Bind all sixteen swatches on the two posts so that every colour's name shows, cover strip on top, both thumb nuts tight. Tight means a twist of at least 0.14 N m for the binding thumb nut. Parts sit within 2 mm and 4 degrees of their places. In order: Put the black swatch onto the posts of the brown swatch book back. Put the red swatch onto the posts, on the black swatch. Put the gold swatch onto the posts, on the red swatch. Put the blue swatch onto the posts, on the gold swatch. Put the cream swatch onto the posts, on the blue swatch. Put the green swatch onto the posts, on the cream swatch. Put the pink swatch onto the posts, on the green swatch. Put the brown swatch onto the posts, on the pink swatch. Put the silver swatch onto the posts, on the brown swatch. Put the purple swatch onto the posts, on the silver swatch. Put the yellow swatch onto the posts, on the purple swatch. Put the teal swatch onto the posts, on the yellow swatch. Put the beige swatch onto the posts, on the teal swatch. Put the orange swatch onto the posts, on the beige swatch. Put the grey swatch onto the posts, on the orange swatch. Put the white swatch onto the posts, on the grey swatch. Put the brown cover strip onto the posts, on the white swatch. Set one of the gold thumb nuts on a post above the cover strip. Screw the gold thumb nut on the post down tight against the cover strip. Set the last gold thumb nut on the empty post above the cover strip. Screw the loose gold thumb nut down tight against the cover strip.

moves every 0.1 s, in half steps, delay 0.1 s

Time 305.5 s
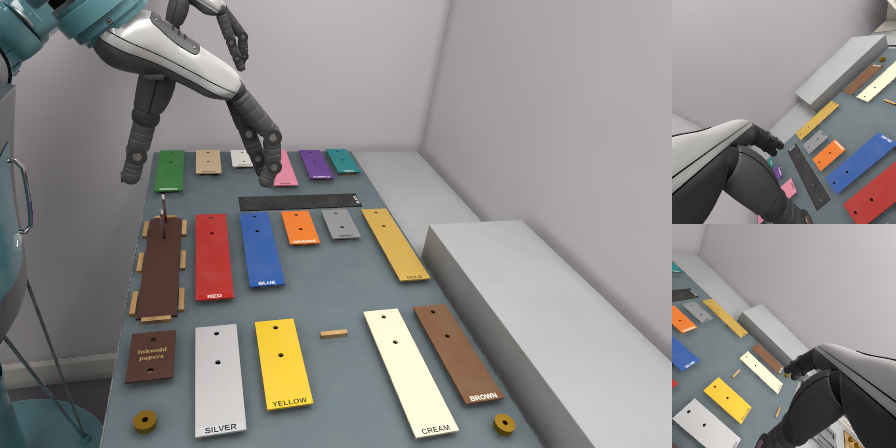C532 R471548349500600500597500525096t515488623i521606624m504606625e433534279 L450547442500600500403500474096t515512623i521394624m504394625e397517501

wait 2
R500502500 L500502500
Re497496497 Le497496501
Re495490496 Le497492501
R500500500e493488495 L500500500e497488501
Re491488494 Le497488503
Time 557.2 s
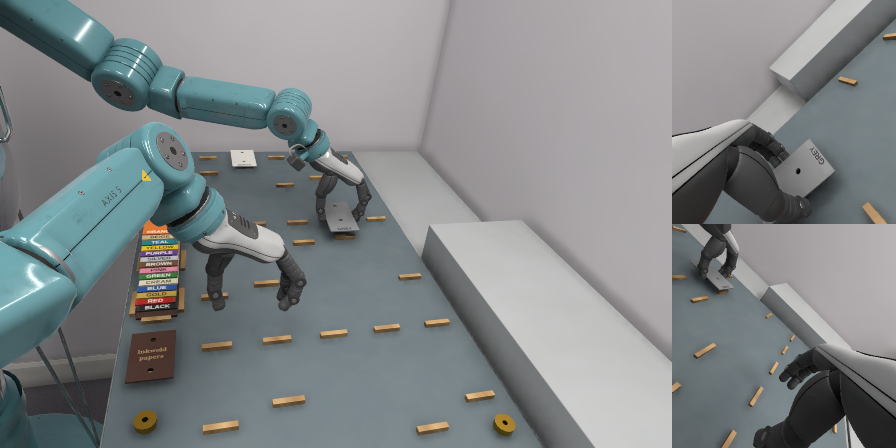C532 R481601366500600500597500525065t516507624i522587626m504587625e444548287 L510614449500600500403500476052t516486625i521420626m504418626e415560454

L419466481
L404478477m500503500
L398486475501498503500
L397490472e430538524
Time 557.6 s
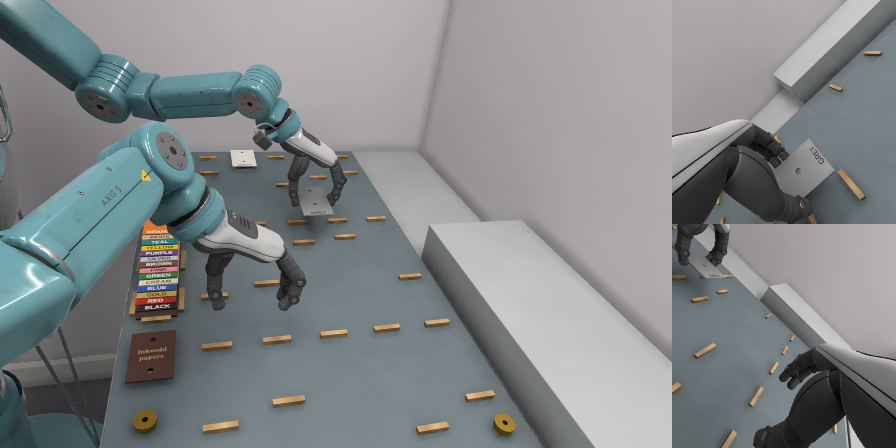C532 R481601366500600500597500525065t516507624i522587626m504587625e444548287 L495606445501600500403501475052t516487625i521420626m503419626e402570461

L397492472e430532524
L394492474499500502500
L394492474
L396490474
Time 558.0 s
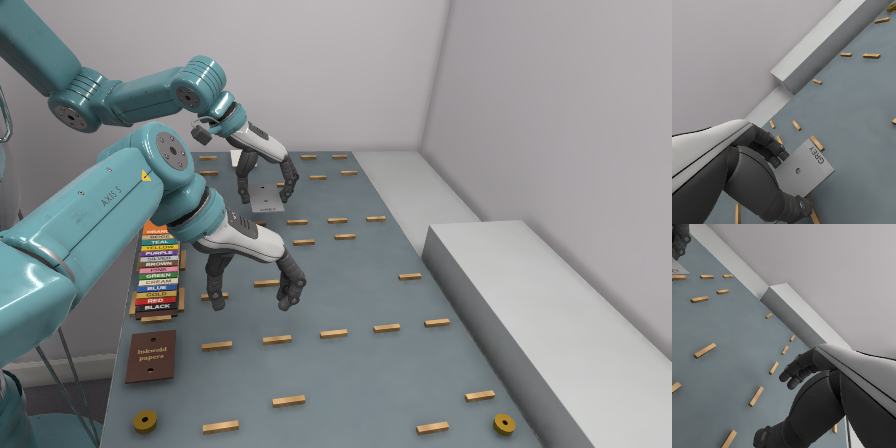C532 R481601366500600500597500525065t516507624i522587626m504587625e444548287 L473603439501600500403501475052t516487625i521420626m503419626e387577466

L398490475499498502500
L399492473
L403492475
L414494477e448504507
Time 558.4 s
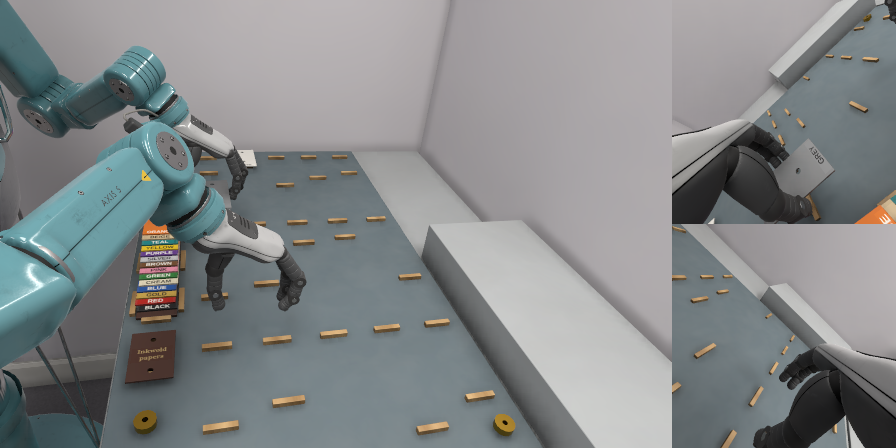C532 R481601366500600500597500525065t516507624i522587626m504587625e444548287 L451601434501600500403501474052t516487625i521420626m503419626e372582467

L429496483
L449504488
L465512491
L481518495
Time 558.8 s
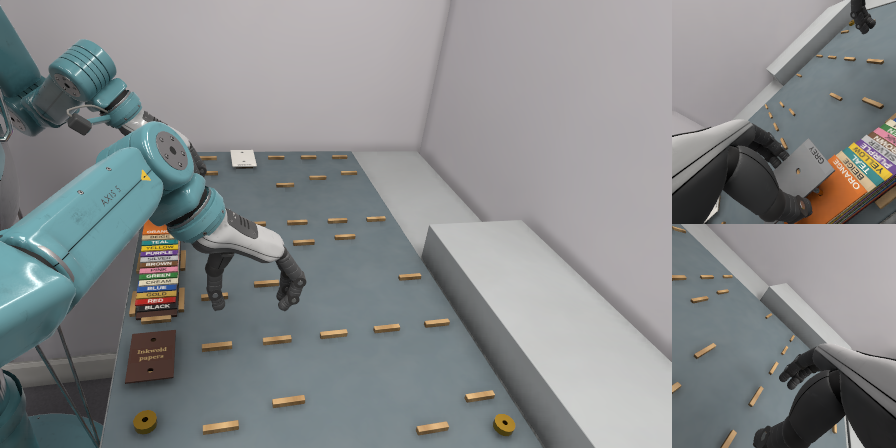C532 R481601366500600500597500525065t516507624i522587626m504587625e444548287 L435600430501600500403501474052t516487625i521420626m503419626e361582468

L490520498
L496514499
hold
hold
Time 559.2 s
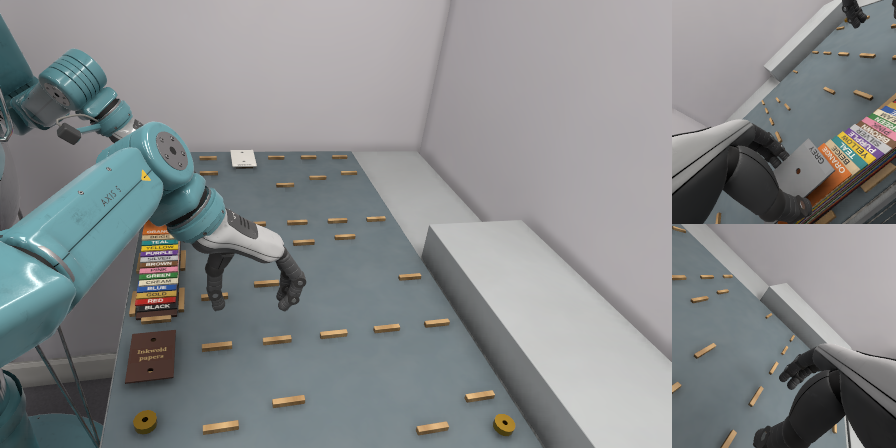C532 R481601366500600500597500525065t516507624i522587626m504587625e444548287 L432604429500600500403500474052t516487625i521420626m503419626e358582469

hold
L500502500503502499500
L500504500503504499500
L499504502
L500506500500502500500
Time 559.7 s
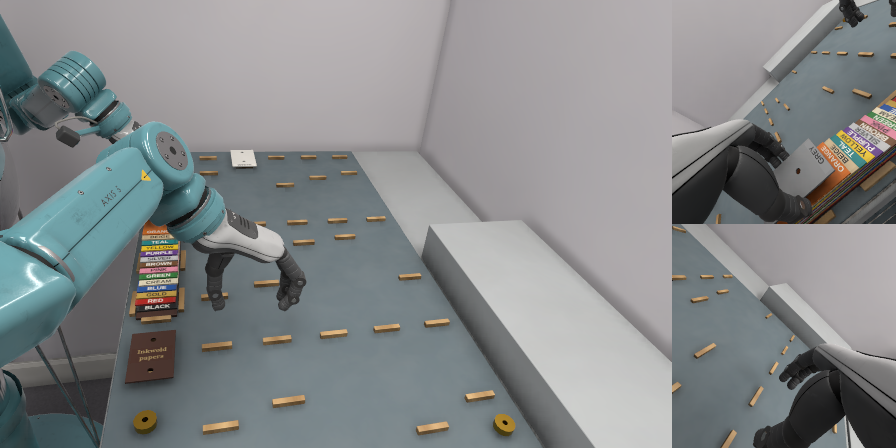C532 R481601366500600500597500525065t516507624i522587626m504587625e444548287 L432604429501600501403501475052t517487625i521420626m503419626e357582469

L500506500
L500504500
L500504500
L500504500
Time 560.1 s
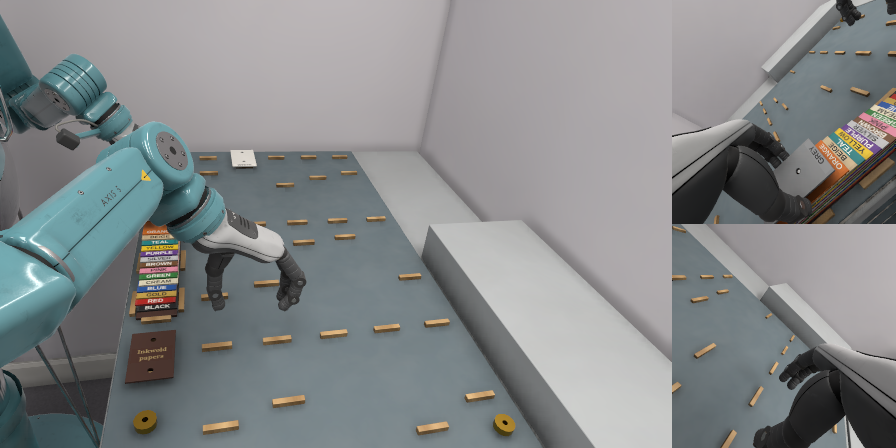C532 R481601366500600500597500525065t516507624i522587626m504587625e444548287 L432605429500600501403501476052t517487625i521420626m503419626e357582469

L500504500
L500504500
hold
hold
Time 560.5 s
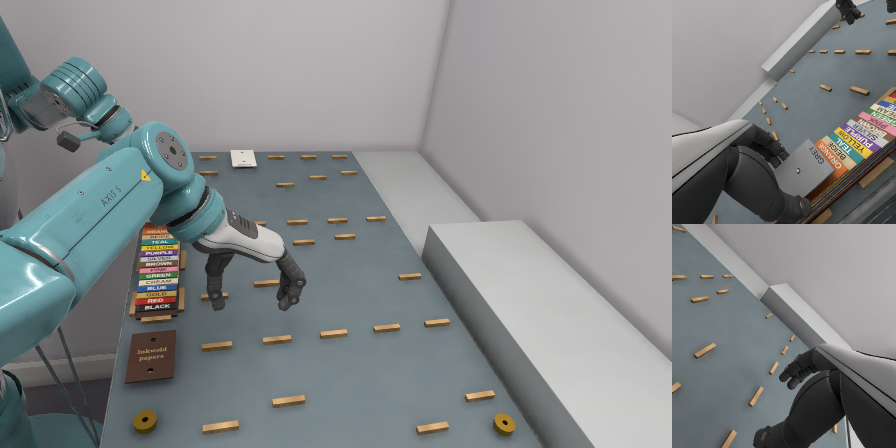C532 R481601366500600500597500525065t516507624i522587626m504587625e444548287 L432606429501600501403501476052t517487625i521420626m503419626e356582469

hold
L500506500
L500512500
L500516500
L500514500
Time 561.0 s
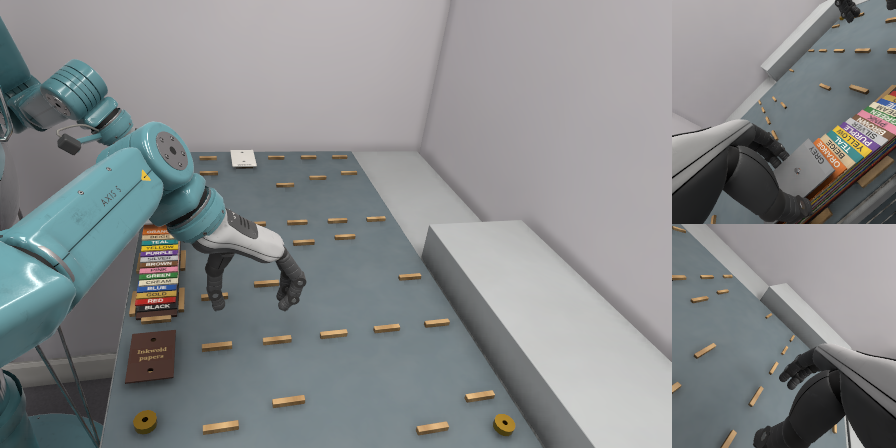C532 R481601366500600500597500525065t516507624i522587626m504587625e444548287 L432608429500600501403501476052t517487625i521420626m503419626e356582469

L500508500
L500504500
hold
hold
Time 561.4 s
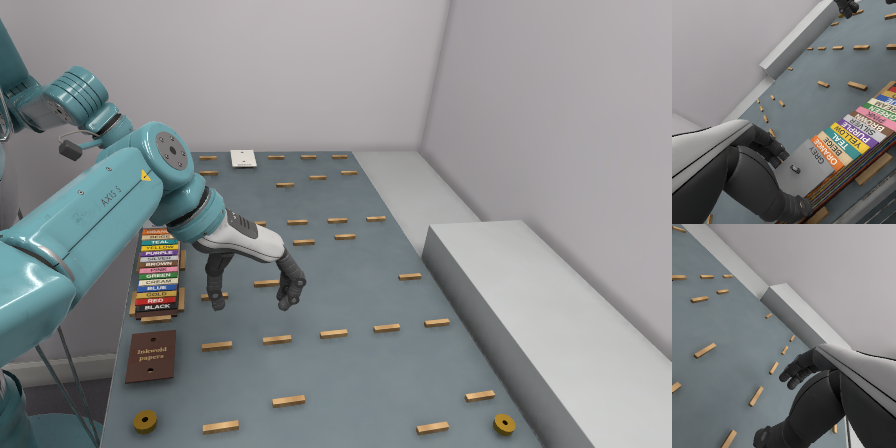C532 R481601366500600500597500525065t516507624i522587626m504587625e444548287 L432610429501600501403501476052t516487625i521420626m503419626e355582469

hold
Lt500495500i500504500m500502500
Lt500498500i500501500m500501500
Lt500501500i500499500m500499500
Lt500501500i500498500m500498500
Lt500502500i500498500m500498500
Lt500502500i500497500m500497500
Lt500505500i500495500m500495500
L500496500t499504499
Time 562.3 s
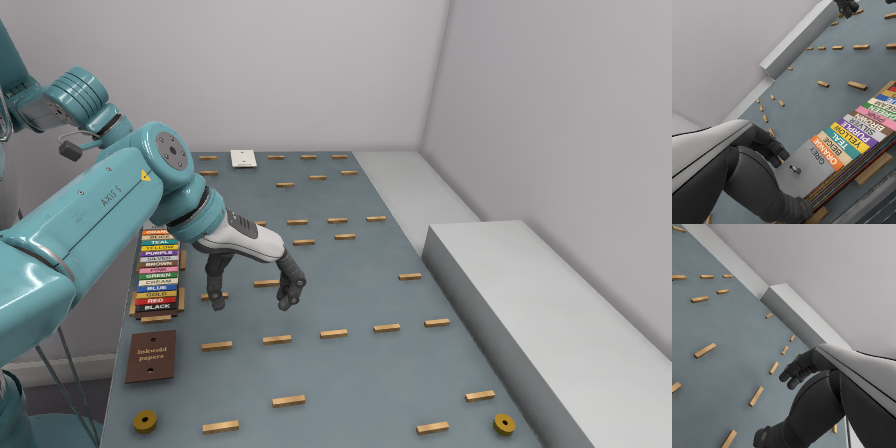C532 R481601366500600500597500525065t516507624i522587626m504587625e444548287 L432610429501600501403501476057t516489625i521417626m503417626e355582469

L500484500m501498499
L503472503
L509462516i500500499
L515458534
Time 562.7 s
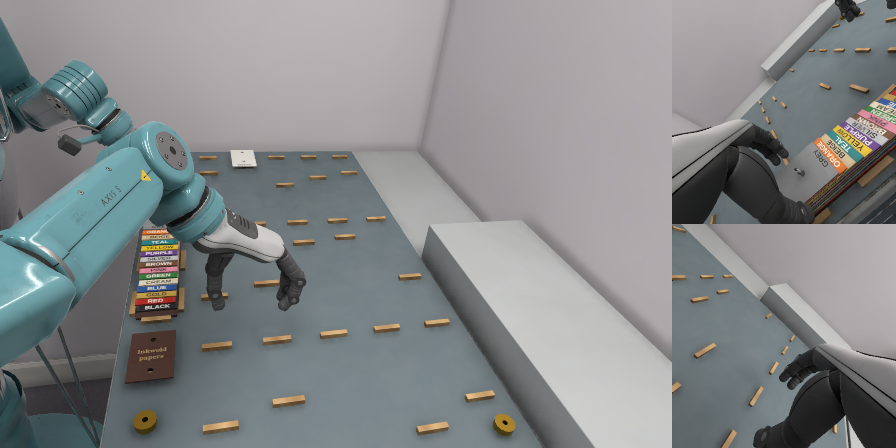C532 R481601366500600500597500525065t516507624i522587626m504587625e444548287 L433607430501600501403501476065t516493625i521413626m504413625e356582469

L526470560
L535490580499500502500
R500500500 L539498586e504468555
L538500584e504468551
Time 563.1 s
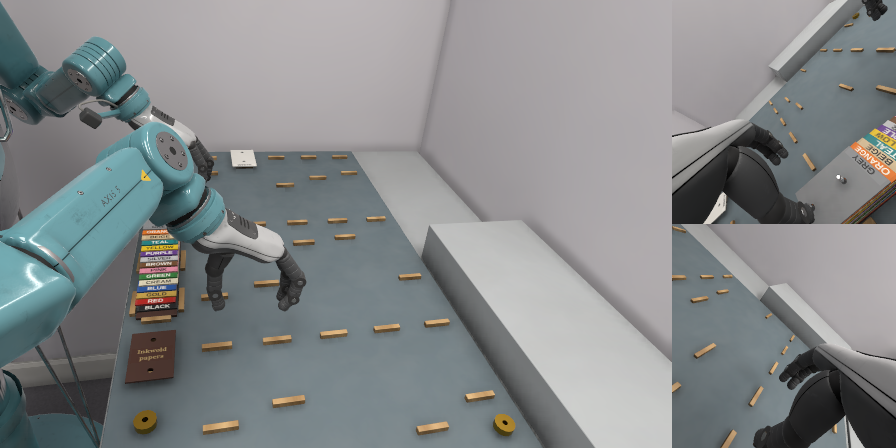C532 R481601366500600500597500525065t516507624i522587626m504587625e444548287 L438601441500600501403500476065t516493625i521413625m504413625e359578476

L532498573500498500500e502472539
L527498558
L520500542
L512500529
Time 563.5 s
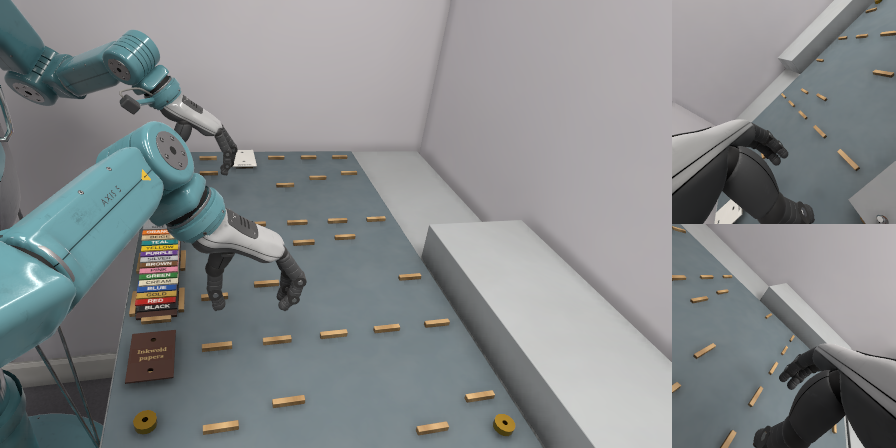C532 R481600366500600500597500525065t516507624i522587626m504587625e444547287 L445600457499600500403500475065t516493625i521413625m504413625e360573485

L507500516
hold
hold
hold
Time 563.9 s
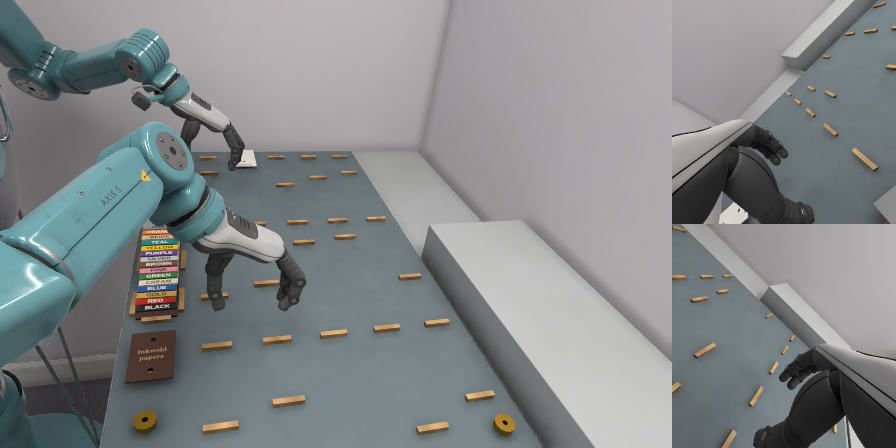C532 R481601366500600500597500525065t516507624i522587626m504587625e444548287 L447601461500600500403500475065t516493625i521413625m504413625e360571487

Le496510488
Le492530460
Le492544439
L498502499500500500500e493546431
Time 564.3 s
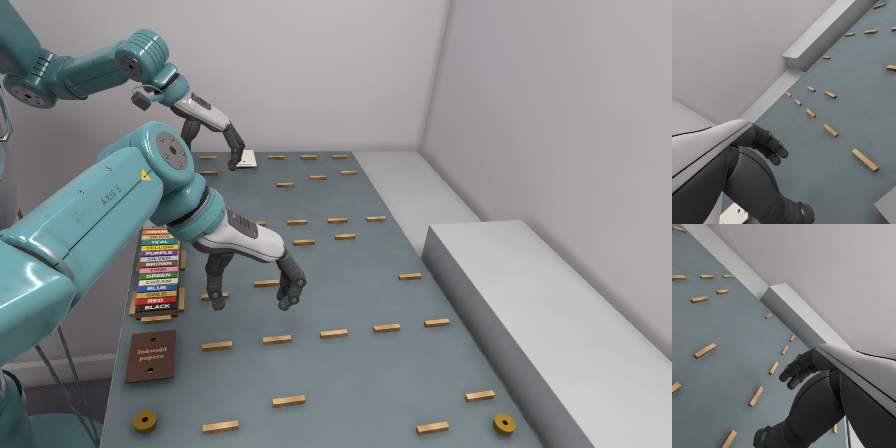C532 R481601366500600500597500525065t516507624i522587626m504587625e444547287 L447601461500600500403500475065t516493625i521413625m504413625e359574483

L500500500e497542426
Le503536422
Le506532419
Le509528417
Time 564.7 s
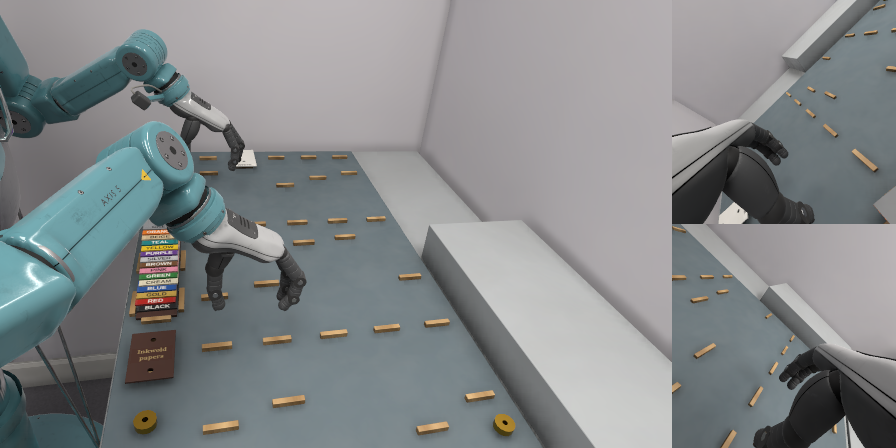C532 R481600366500600500597500525065t516507624i522587626m504587625e444548287 L447600461500600500403500475065t516493625i521413625m504413625e358583467

Le510520425
L500500500
hold
hold
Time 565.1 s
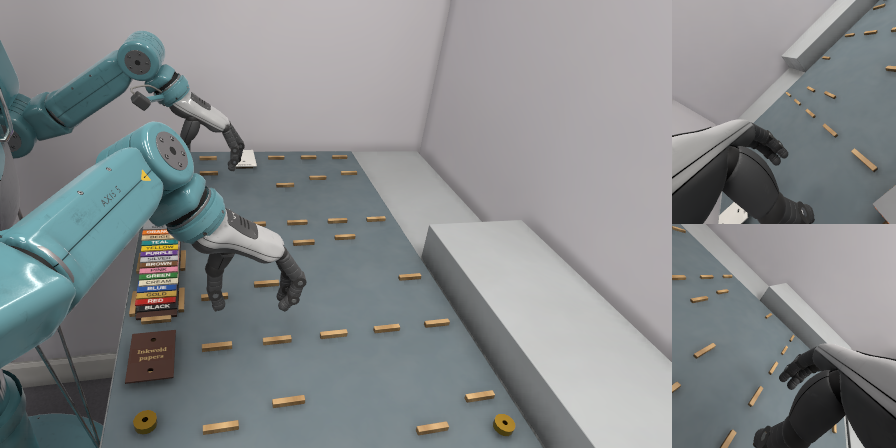C532 R481601366500600500597500525065t516507624i522587626m504587625e444547287 L447601461500600500403500475065t516493625i521413625m504413625e360587453

hold
hold
L502502516e499496519
L504504534e497490542
L507506554e496488548
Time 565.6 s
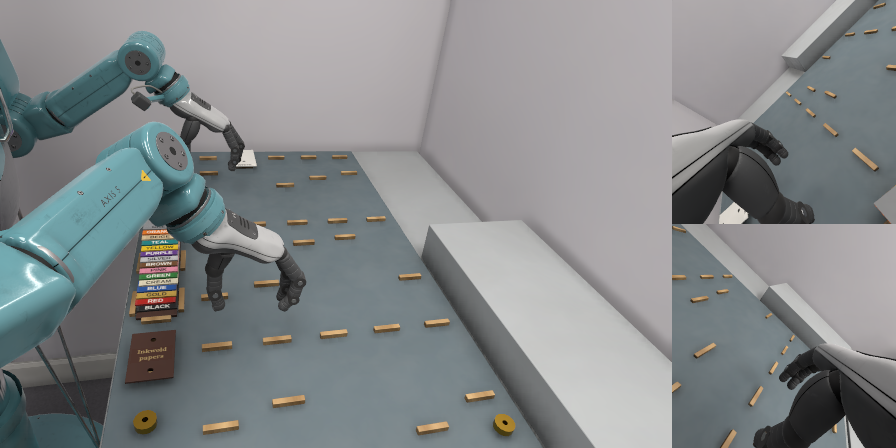C532 R481601366500600500597500525065t516507624i522587626m504587625e444548287 L447601462500600500403500475065t516493625i521413625m504413625e360587455

L509508570
L509512585
L511512599
L512512606
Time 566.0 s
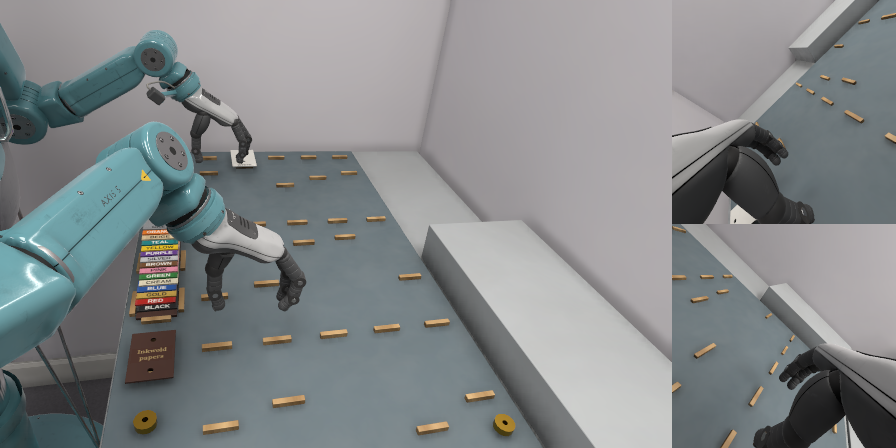C532 R481601366500600500597500525065t516507624i522587626m504587625e444548287 L448603476500600500403500475065t516493625i521413625m504413625e360584465

L511512608
L512512606
L511512599
L510514584
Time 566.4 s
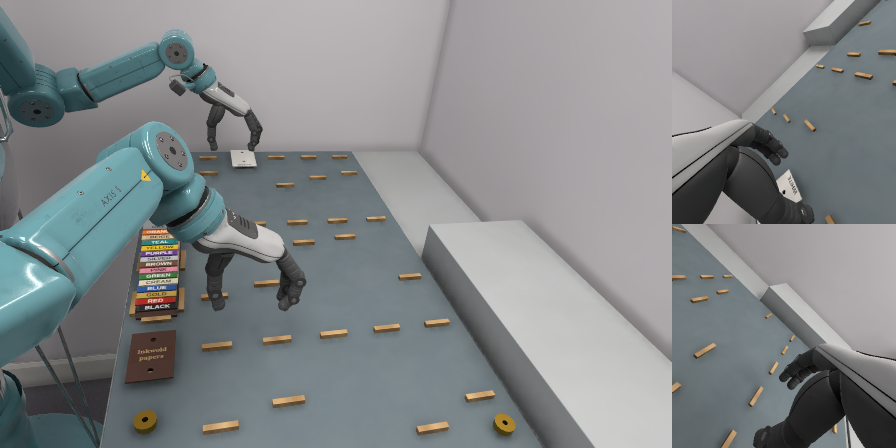C532 R481601366500600500597500525065t516507624i522587626m504587625e444548287 L451605499500600500403499476065t516493625i521413625m504413625e362579475

L509518566
L505522543
L500522522
L500514506
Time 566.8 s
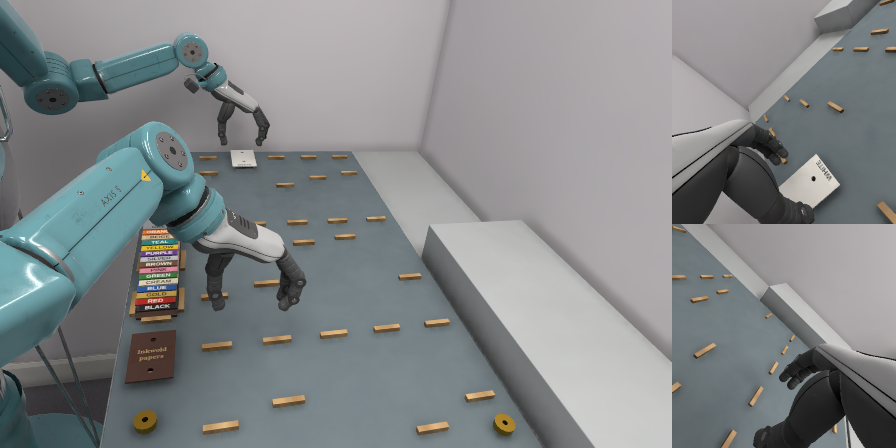C532 R481601366500600500597500525065t516507624i522587626m504587625e444548287 L453609514500600500403500476065t516493625i521413625m504413625e365575481

hold
hold
hold
L500512500
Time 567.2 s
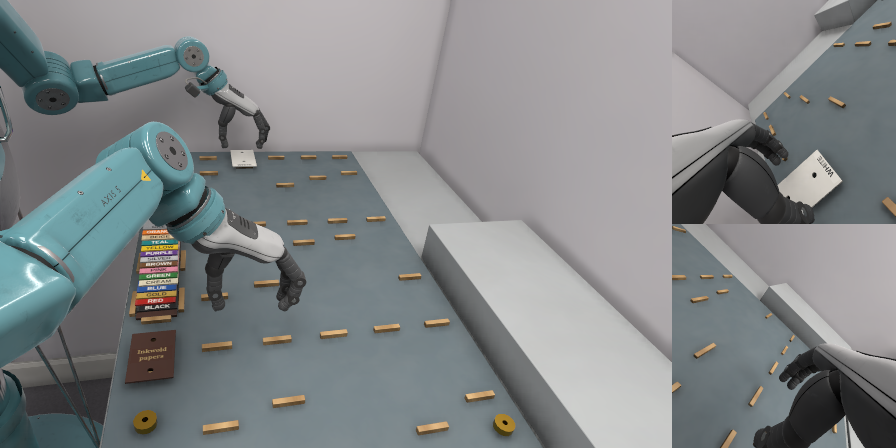C532 R481601366500600500597500525065t516507624i522587626m504587625e444548287 L453611514500600500403500475065t516493625i521413625m504413625e365575480

L500526500
L501532498
L501532498
L500528500
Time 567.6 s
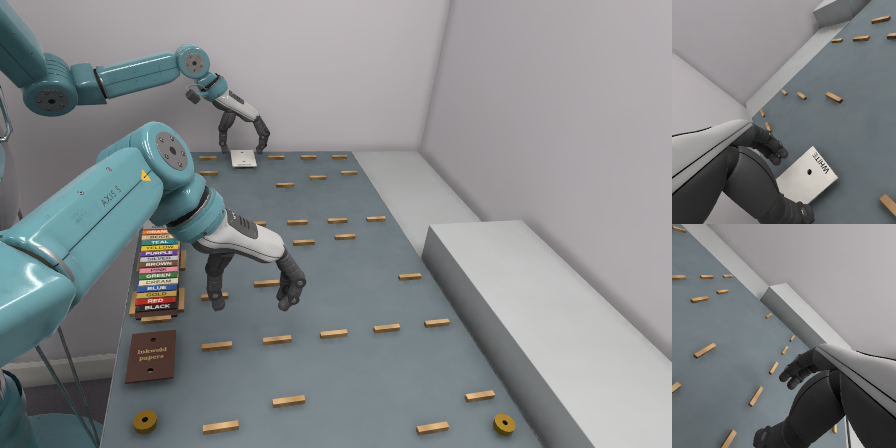C532 R481601366500600500597500525065t516507624i522587626m504587625e444548287 L453615514500600500403500475065t516493625i521413625m504413625e365576479

L500524500
hold
L500504500
hold
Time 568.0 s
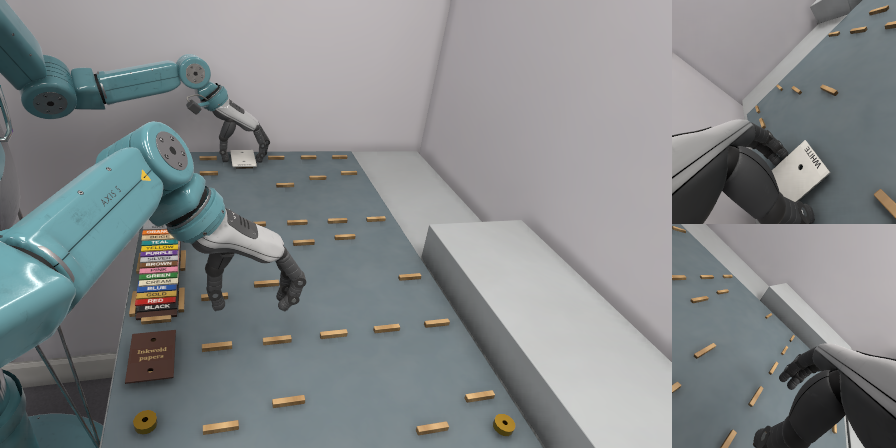C532 R481601366500600500597500525065t516507624i522587626m504587625e444548287 L453620514500600500403500475065t516493625i521413625m504413625e365577478

hold
Lt501491500i501505500m500504500
hold
Lt501491500i500505500
Lt500492500i500504500
Lt500492500i500504500m499502500
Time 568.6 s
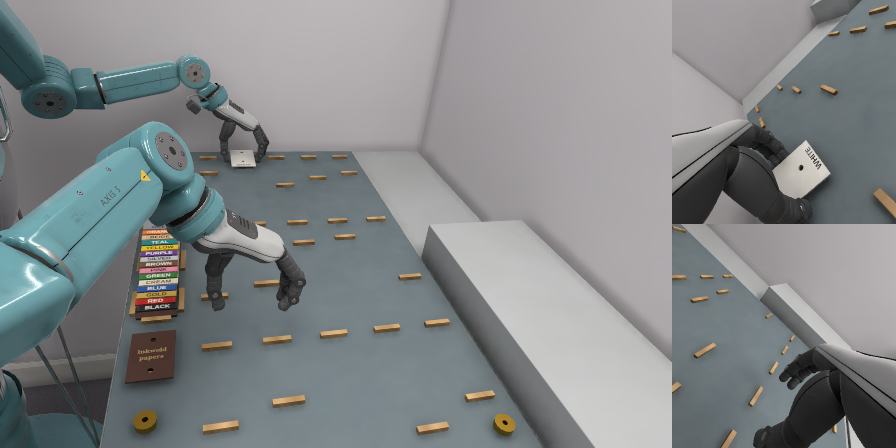C532 R481601366500600500597500525065t516507624i522587626m504587625e444548287 L453620514500600500403500475055t516488625i522418625m504416625e365577478

Lt500492500
hold
Li499503500
Lm500502500
hold
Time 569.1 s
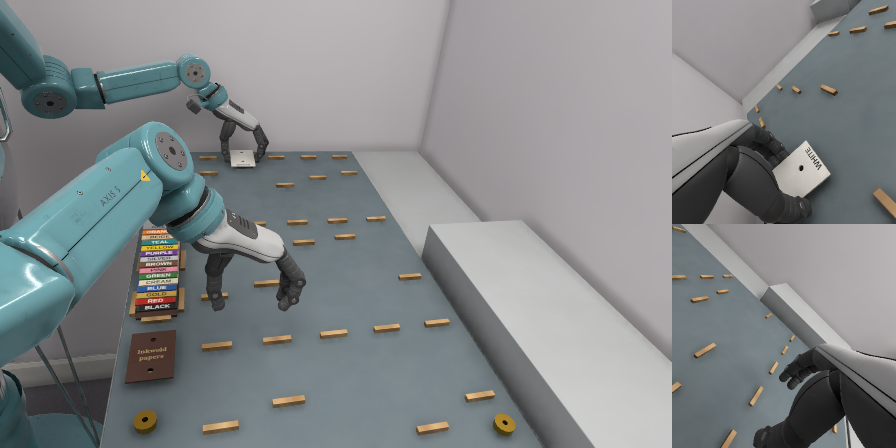C532 R481601366500600500597500525065t516507624i522587626m504587625e444548287 L453620514500600500403500475053t516487625i521419625m503418625e365577479

Lm500503500
hold
L502500501i501503500
L500486500
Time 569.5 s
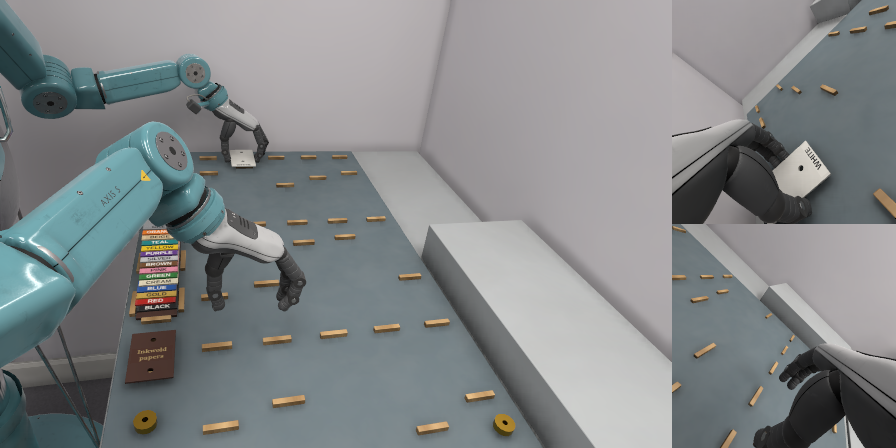C532 R481601366500600500597500525065t516507624i522587626m504587625e444548287 L453620514500600500403500475053t516487625i521419625m503419625e365577479

L499468497
L497450486i501504500
L493442469i500504500
L485452440e484514481
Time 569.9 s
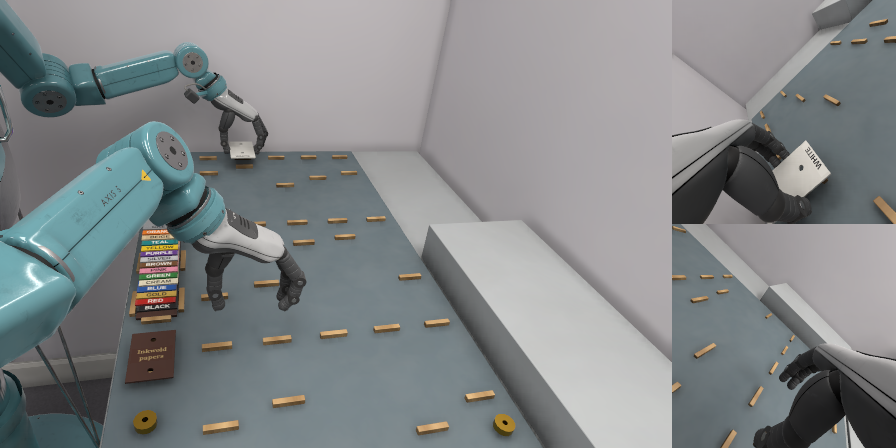C532 R481601366500600500597500525065t516507624i522587626m504587625e444548287 L452612512500600500403500475052t516486625i522419625m503418625e365576479

L478468414
L476480398
L475486394
L474490391
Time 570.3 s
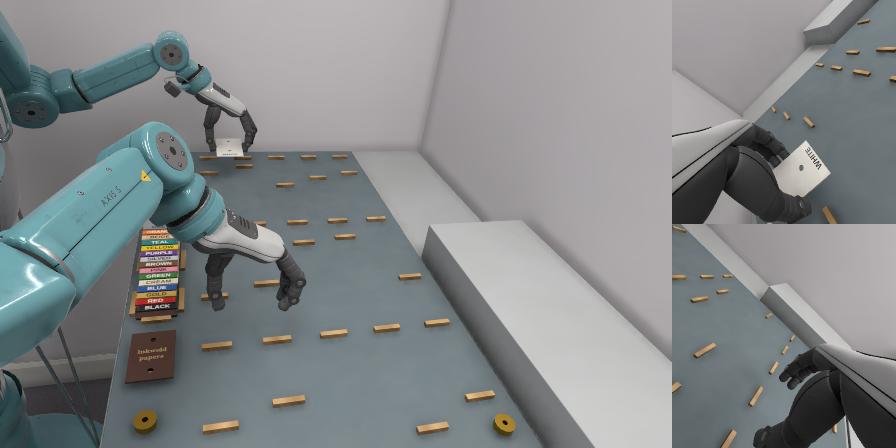C532 R481601366500600500597500525065t516507624i522587626m504587625e444548287 L448605494500600501403500475052t516486625i522419626m503418625e359580473

L473492393
L473490393
L473490393
L473490393
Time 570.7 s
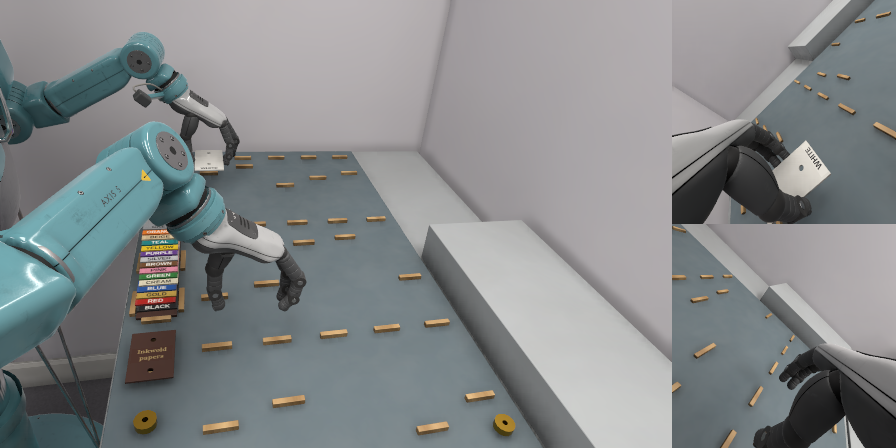C532 R481601366500600500597500525065t516507624i522587626m504587625e444548287 L442603470500600501403500475052t516486625i522419626m503418625e353585463

L473490393
L474490395e488506465
L476490398e491504475
R500500500 L478492410e498502488
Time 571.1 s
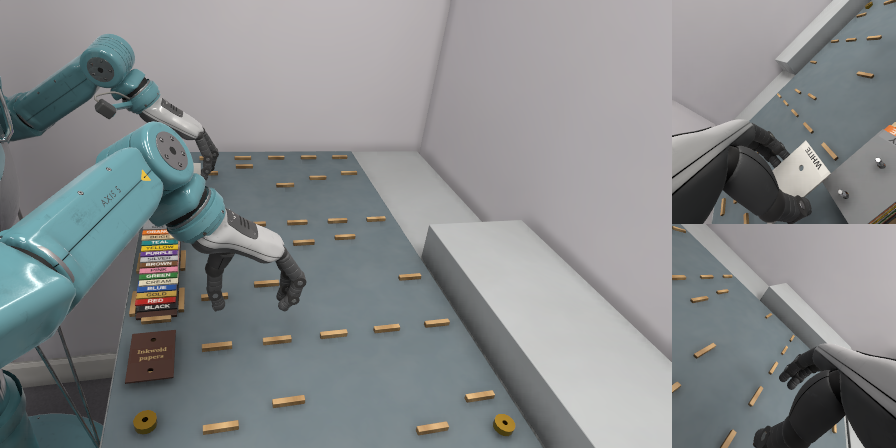C532 R481601366500600500597500525065t516507624i522587626m504587625e444548287 L436601448500600501403500475052t516486625i522419626m503418625e350587452

L481496424e500502489
L485502445e499502487
L490512460e496500494
L495518479e492498503
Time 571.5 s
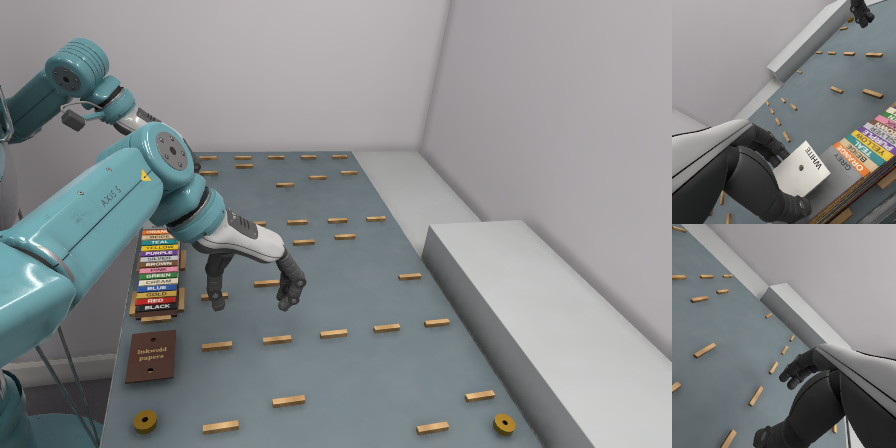C532 R481601366500600500597500525065t516507624i522587626m504587625e444548287 L432600433500600501403500475052t516486625i522419626m503418625e349588449

L497522490e490498505
L499514497
hold
hold
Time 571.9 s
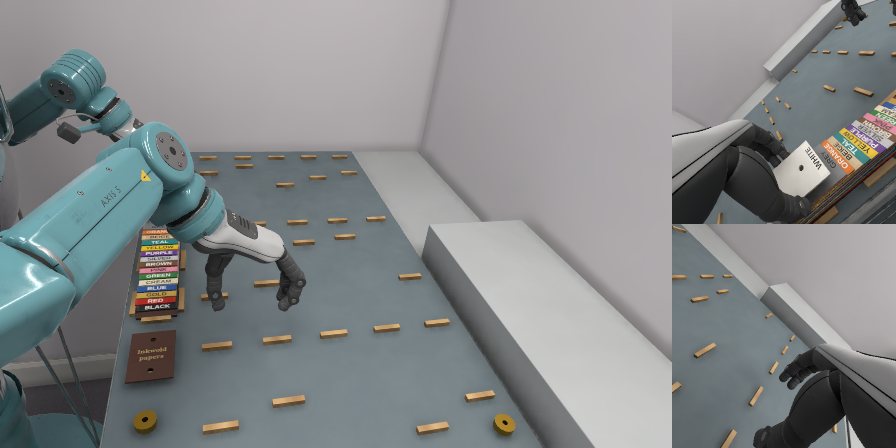C532 R481601366500600500597500525065t516507624i522587626m504587625e444548287 L432604431500600500403500475052t516486625i522419626m503418625e348587450

L500502500498500499500
L500506500
L500506500
L500506500
L500506500
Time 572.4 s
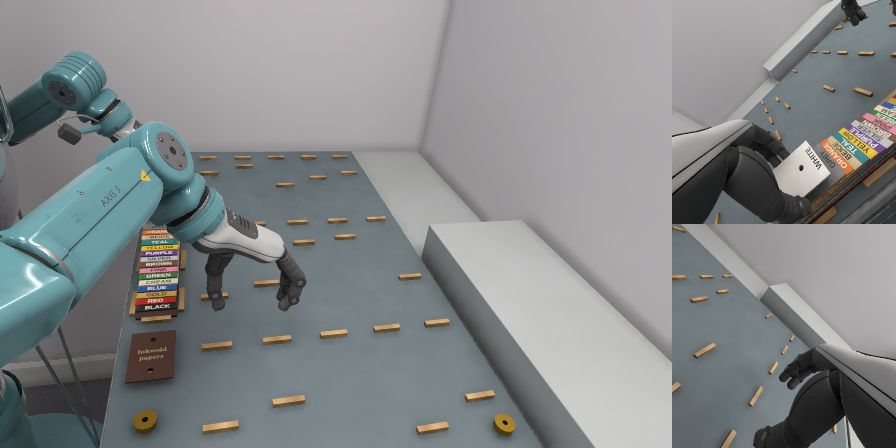C532 R481601366500600500597500525065t516507624i522587626m504587625e444548287 L432605431500600500403500475052t516486625i522419626m503418625e347587450

L500506500
L500504500
L499504502
L499504502
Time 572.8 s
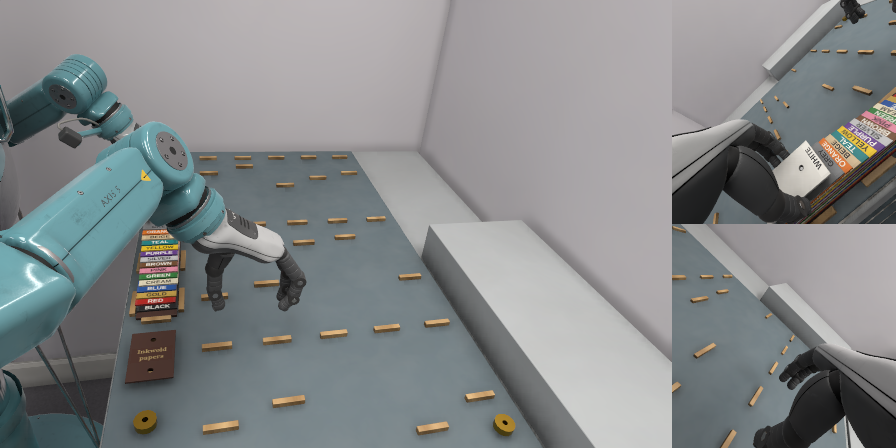C532 R481601366500600500597500525065t516507624i522587626m504587625e444548287 L432606431500600500403500475052t516486625i522419626m503418625e346587450

L500504500
hold
hold
hold
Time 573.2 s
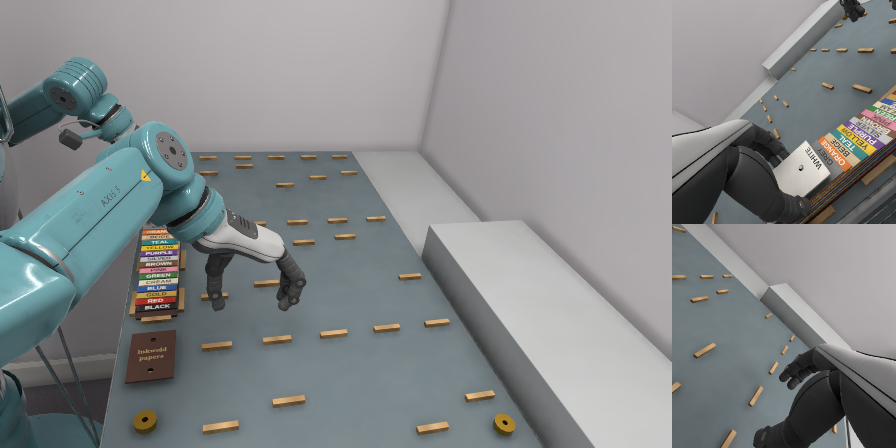C532 R481601366500600500597500525065t516507624i522587626m504587625e444548287 L432607431500600500403500475052t516486625i522419626m503418625e346587450

L500504500
L500508500
L500512500
L500512500
hold
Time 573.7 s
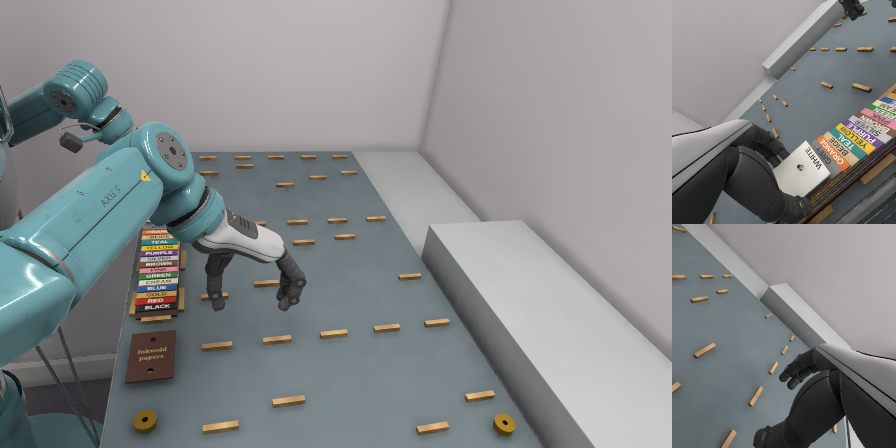C532 R481601366500600500597500525065t516507624i522587626m504587625e444548287 L432608431500600500403500475052t516486625i522419626m503418625e345587450

L500502500
hold
hold
R484504496 Lt500497500i500502500m500501500
R465508491 Lt500501500i500501500m500501500
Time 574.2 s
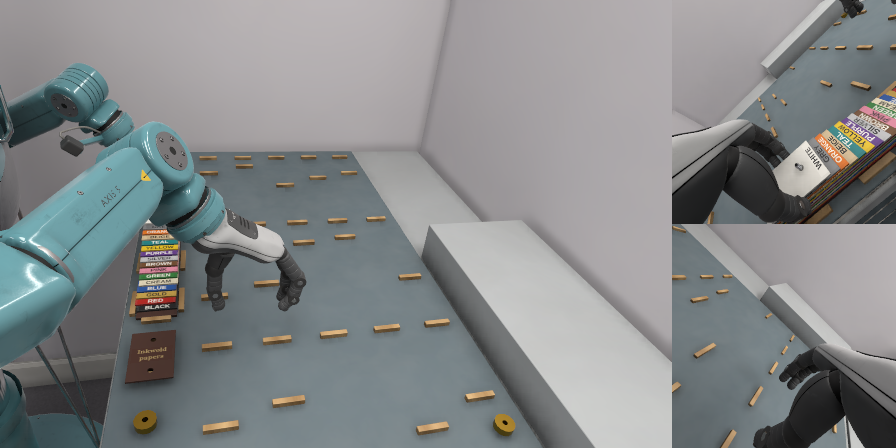C532 R481601366500600500597500525065t516507624i522587626m504587625e444548287 L432609431500600500403500475052t516486625i522419626m503418625e345587450

R446512485 Li500499500m500499500
R430514481 Lt500501500i500498500m500498500
R416518480 Lt500502500i500497500m500497500
R410522478498500499500e472516478 Lt500503500i500497500m500497500
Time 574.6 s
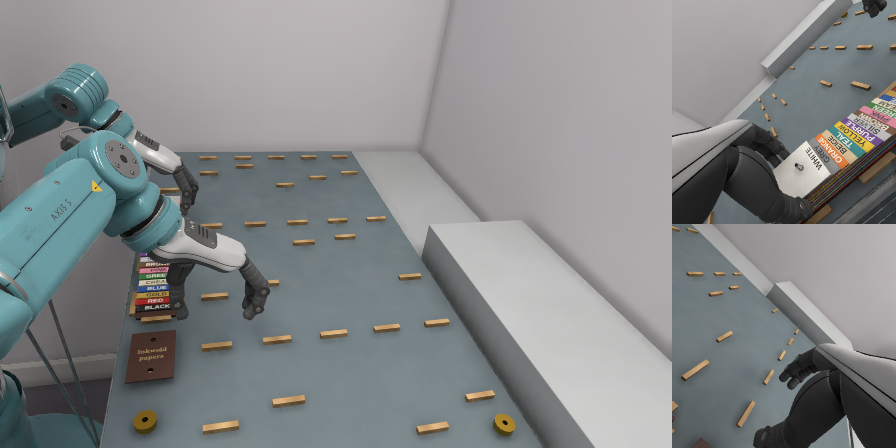C532 R468603362500600500597500525065t516507624i522587626m504587625e440550283 L432609431500600500403500475056t516488625i522417626m503417625e345587450

R418524479 Lt500505500i500496500m500496500
R434522483 L500498500
R457526489 L500486500t499503499i499498500m501499500
R480526496 L503470503
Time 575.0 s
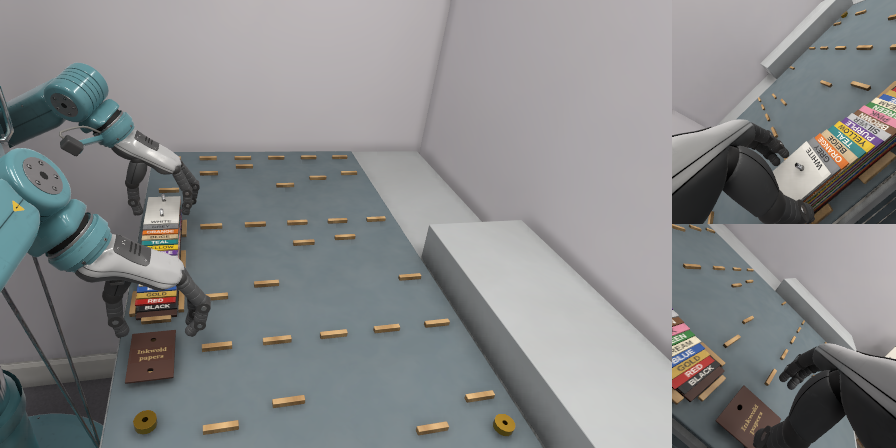C532 R452608358501600500597500525065t516507624i522587626m504587625e434554279 L432609431500600500403500475064t516492625i522413626m503413625e345587450

R492518499 L506460517
L512458535
L520474559
L529490580
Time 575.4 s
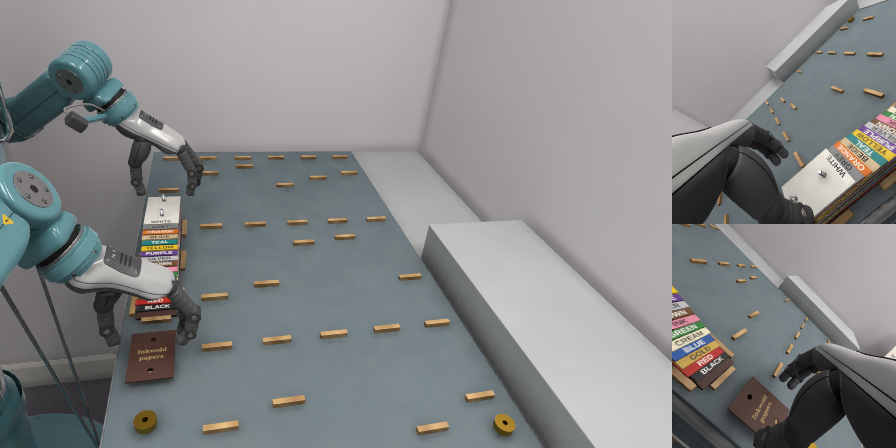C532 R450611358500600500597500525065t516507624i522587626m504587625e432555279 L434601436501600499403500475065t515493624i521413626m504413625e349587451

L535498591
L535500596
L535500597
L533500597
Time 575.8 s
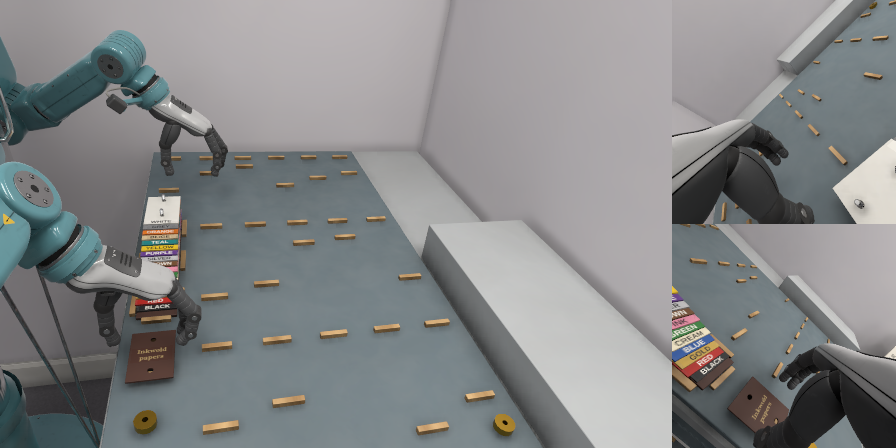C532 R450611358500600500597500525065t516507624i522587626m504587625e432555279 L441600455500600499403500475065t515493624i521413626m504413625e353585462

L533502597
L534502595
L533502590
L531500585
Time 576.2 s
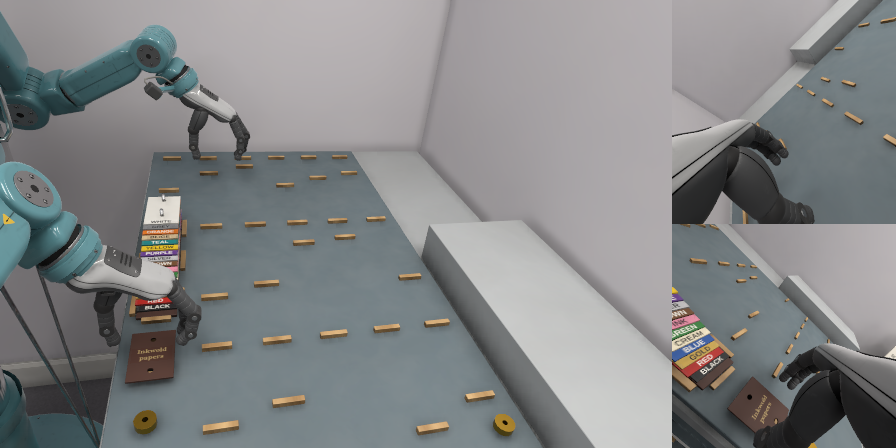C532 R450611358500600500597500525065t516507624i522587626m504587625e432555279 L448600476500600499403500475065t515493624i521413626m504413625e357581472

L525500572
L520500559
L515500543
L511500528
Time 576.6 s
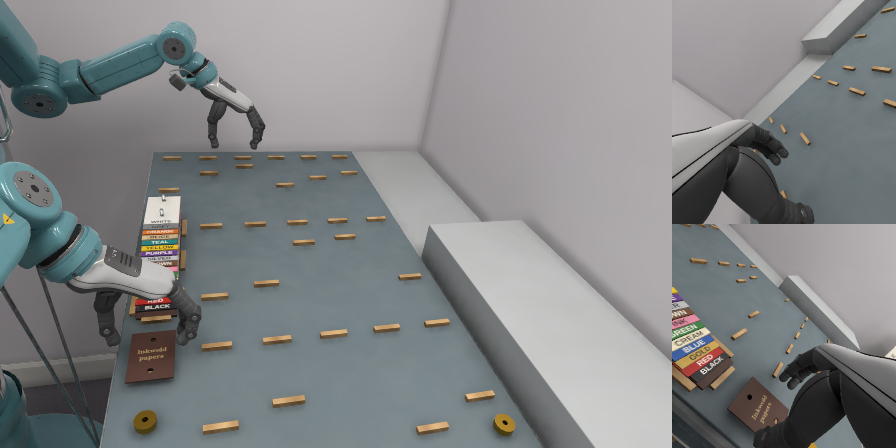C532 R450611358500600499597500525065t516507624i522587626m504587625e432555279 L453601491500600499403500475065t515493624i521413626m504413625e362577479

L505500515
hold
hold
hold
R500512500
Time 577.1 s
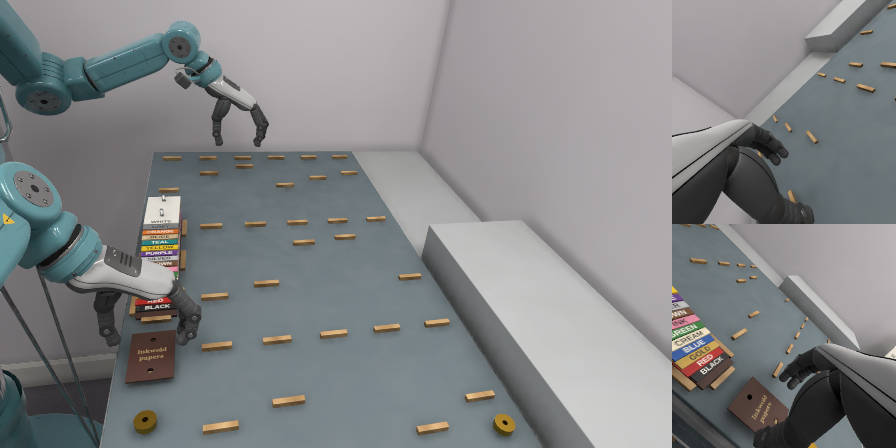C532 R450611358500600499597500525065t516507624i522587626m504587625e432555279 L454601493500600500403500475065t515493624i521413626m504413625e363576480

R500524500
R500530500
R502530501
R500528500
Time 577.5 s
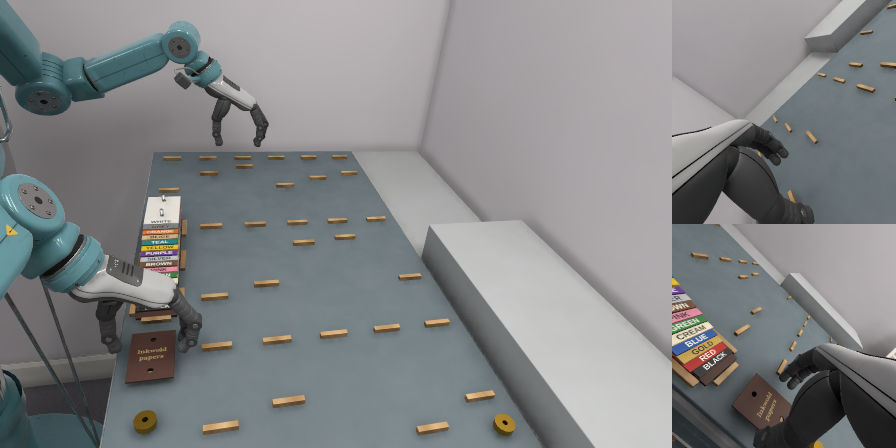C532 R450615358500600499597500525065t516507624i522587626m504587625e431557279 L454601493500600500403500475065t515493624i521413626m504413625e363576480

R500522500
R500512500
hold
hold
